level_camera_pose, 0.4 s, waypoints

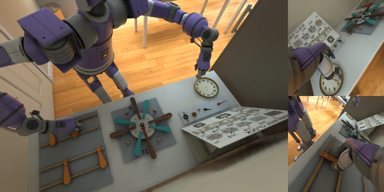R -367 768 208, 0 100 0, 94 0 34, 16, tips 15 29 124, 24 59 126, 6 62 125, -10 40 66. L 340 666 523, 0 100 0, 6 0 100, 21, tips 17 -21 107, 17 -72 108, 6 -43 74, -10 -40 66. Base. Camera 785, 3 88 48, 100 -3 0
R408692302500600500594500534016t500500500i500500500m500500500r500500500 L585667381500600500506500600021t500500500i500500500m500500500r500500500 B500500500

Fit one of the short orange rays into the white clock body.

R408689302500600500594500535000t502516496i499495498m500493498r500500495 L585667381500600500506500600022t500501500
